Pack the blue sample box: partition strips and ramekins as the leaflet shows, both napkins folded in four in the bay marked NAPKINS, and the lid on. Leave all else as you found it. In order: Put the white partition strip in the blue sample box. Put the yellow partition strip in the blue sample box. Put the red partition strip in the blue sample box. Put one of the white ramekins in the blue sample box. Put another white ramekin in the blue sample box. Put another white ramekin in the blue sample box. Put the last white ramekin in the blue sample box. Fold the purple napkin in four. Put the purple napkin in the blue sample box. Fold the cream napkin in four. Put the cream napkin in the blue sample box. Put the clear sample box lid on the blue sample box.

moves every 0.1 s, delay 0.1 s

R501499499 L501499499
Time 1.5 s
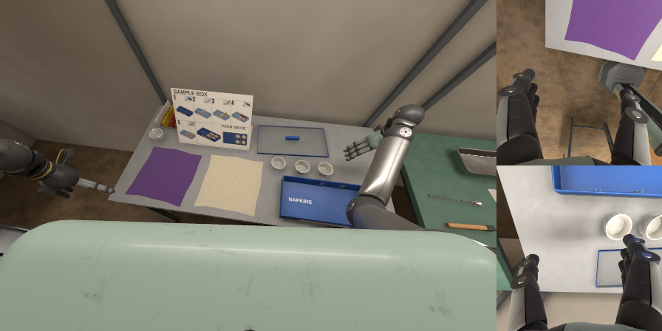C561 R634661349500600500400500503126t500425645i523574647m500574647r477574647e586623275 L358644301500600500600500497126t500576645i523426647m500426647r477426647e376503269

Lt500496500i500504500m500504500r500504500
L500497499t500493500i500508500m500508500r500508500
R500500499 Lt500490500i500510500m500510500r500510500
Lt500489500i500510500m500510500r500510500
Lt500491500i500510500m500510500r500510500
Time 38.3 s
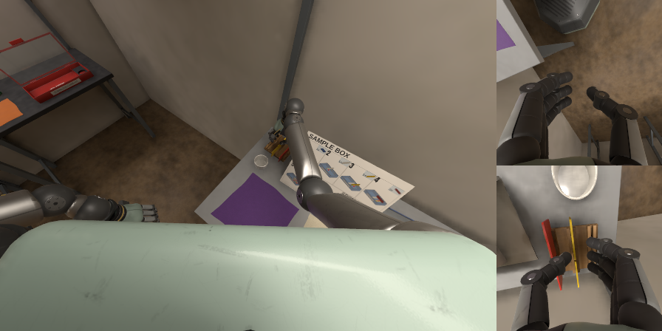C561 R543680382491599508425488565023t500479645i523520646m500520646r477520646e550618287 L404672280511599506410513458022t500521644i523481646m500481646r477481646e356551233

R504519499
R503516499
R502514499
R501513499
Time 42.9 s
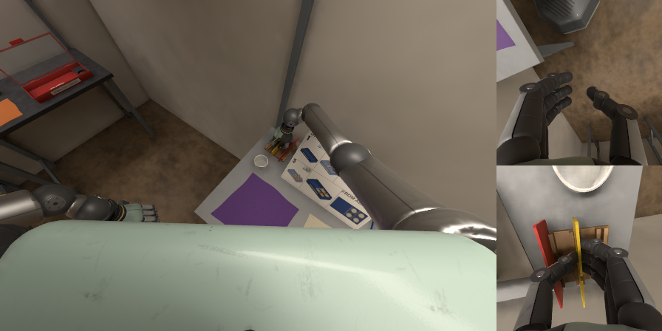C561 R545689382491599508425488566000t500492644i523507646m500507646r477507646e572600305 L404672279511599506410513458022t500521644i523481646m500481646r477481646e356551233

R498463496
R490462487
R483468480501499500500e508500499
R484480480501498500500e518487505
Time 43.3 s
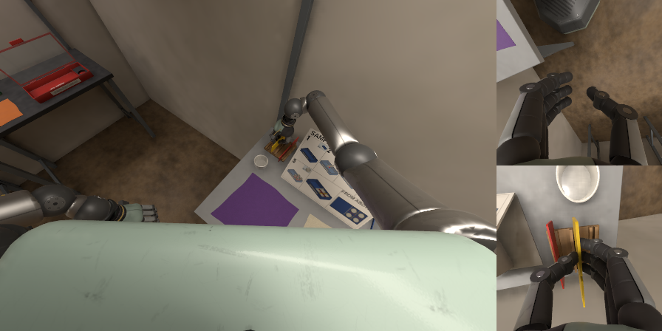C561 R541675379491599509425488565000t500492644i523507646m500507646r477507646e575600304 L404672279511599506410513458022t500521644i523481646m500481646r477481646e356551233

R491495479499497500500e520484506
R494501479498497501500e514492501
R494502480499497501500e510497499
R493500482500497500500t500529481i500483491m500483491r500483491e509497499
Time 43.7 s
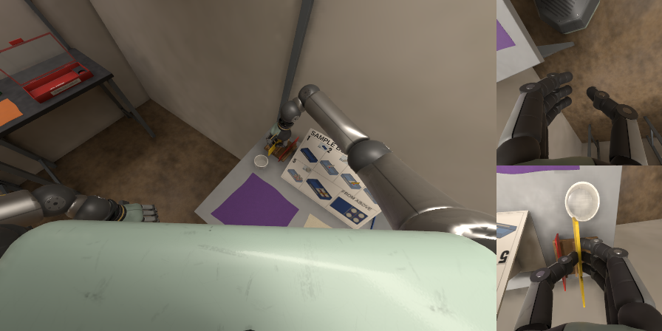C561 R537672371491599508423488562000t500492644i523507646m500507646r477507646e582597305 L404672280511599506410513458022t500521644i523481646m500481646r477481646e356551233

R494500479500494500500e512496499
R498499467500486500500e523496494
R504499457499477500500e532491492
R506500460499470500500e529483497
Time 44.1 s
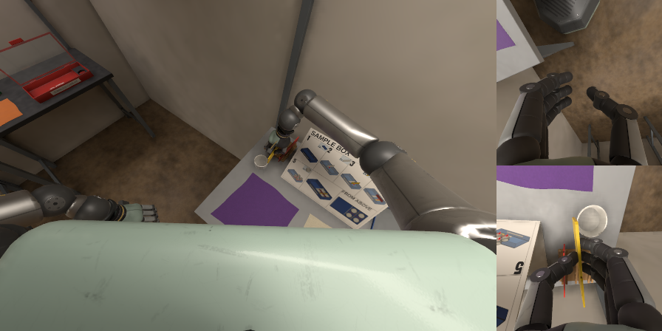C561 R535672359490599507414488549000t500492644i523507646m500507646r477507646e590595303 L404672279511599506410513458022t500521644i523481646m500481646r477481646e357551233

R505500471499466501500e521476504
R504500476499465501500e516473507
R504500476500465500500e513472508
R506499474500468500500e512471507
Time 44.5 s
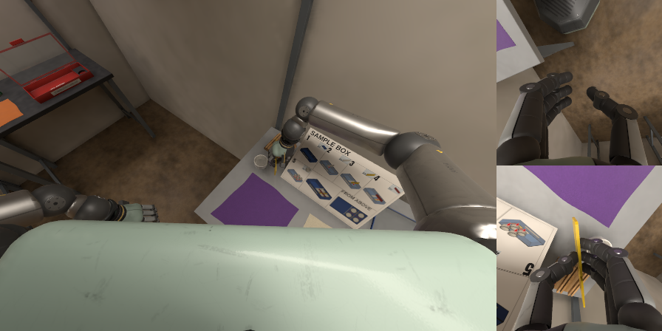C561 R536672347488599501401488503000t500492644i523507646m500507646r477507646e600587303 L403672280511599506410513458022t500521644i523481646m500481646r477481646e356551233

R509499470499473500500e513478502
R513499460499485500500e520491491
R518500450500495500500e529500480
R521500446e533501474
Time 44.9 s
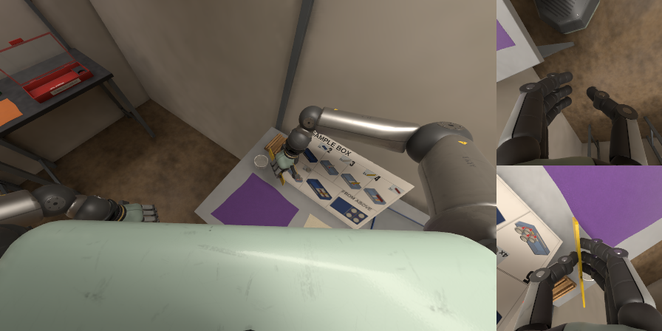C561 R540672332489599497405489471000t500492644i523507646m500507646r477507646e608578303 L404672279511599506410513458022t500521644i523481646m500481646r477481646e356551233

R523499447
R527500450
R532500453
R537500458
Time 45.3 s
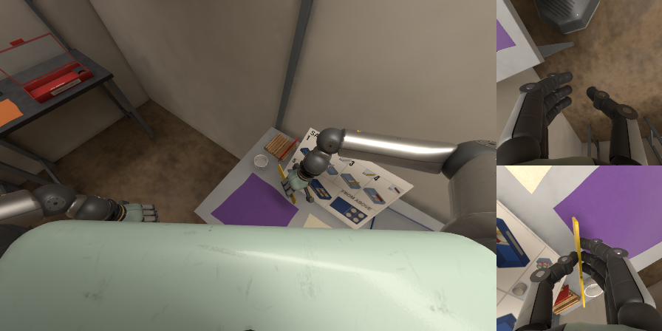C561 R551673310489599497405489471000t500492644i523507646m500507646r477507646e621578291 L403672280511599506410513458022t500521644i523481646m500481646r477481646e356551234

R541500461499500501500
R543500464
R545500464
R545500464
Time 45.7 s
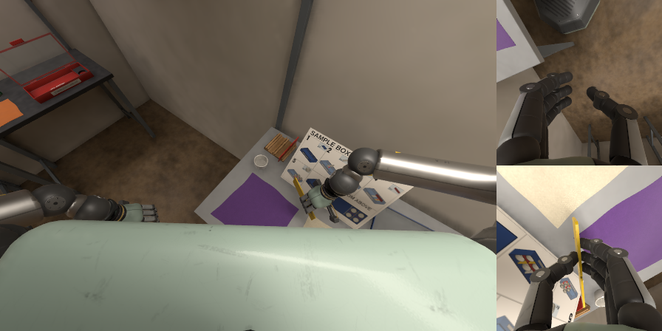C561 R568673294488599497405488471000t500492644i523507646m500507646r477507646e636573272 L403672280511599506410513458022t500521644i523481646m500481646r477481646e356551234

R544500465
R544500465
R544500465
R544500465
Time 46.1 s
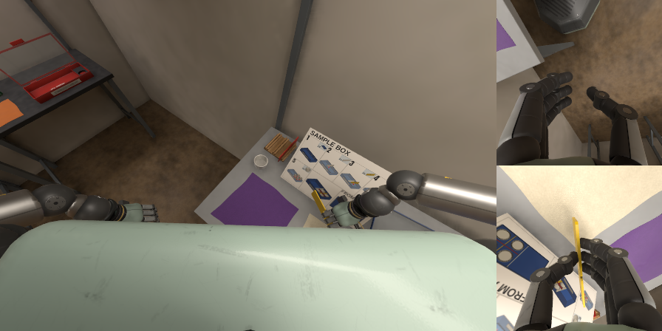C561 R587673279489599496405488471000t500492644i523507646m500507646r477507646e646562249 L403672280511599506410513458022t500521644i523481646m500481646r477481646e356551234

R544500465
R544500465
R543500466501501500500
R544500465
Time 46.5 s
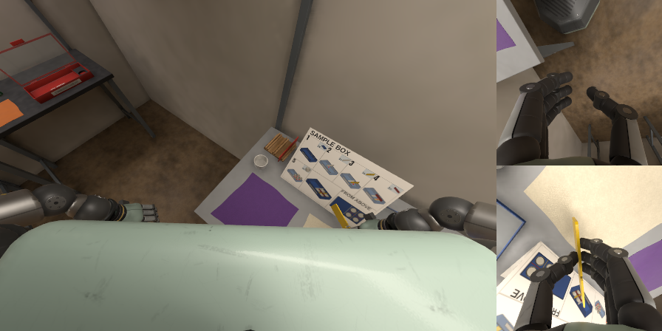C561 R606673264488599496405488471000t500492644i523507646m500507646r477507646e647548230 L403672280511599506410513458022t500521644i523481646m500481646r477481646e356551234

R543500465e493477471
R542500466
R537500471
R526500479
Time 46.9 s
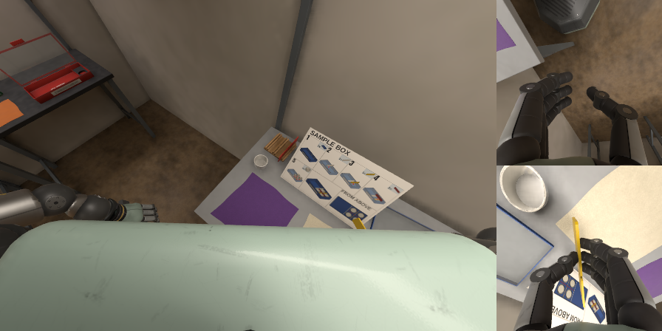C561 R625673249488599497405488472000t500492644i523507646m500507646r477507646e645537217 L403672280511599506410513458022t500521644i523481646m500481646r477481646e356551235

R515500487
hold
R501499499
R500499500
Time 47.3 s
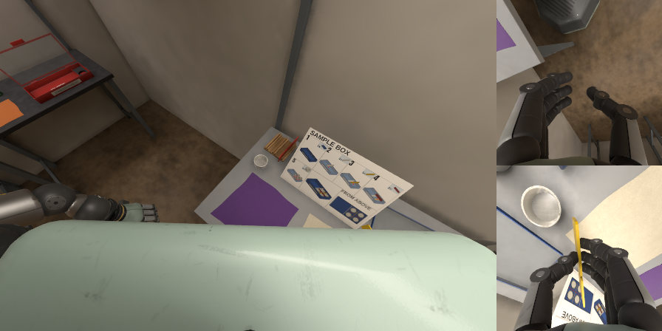C561 R630673245488599497405488472000t500492644i523507646m500507646r477507646e643534215 L403672280511599506410513458022t500521644i523481646m500481646r477481646e356551235

hold
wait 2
R499500499
R498500500
hold
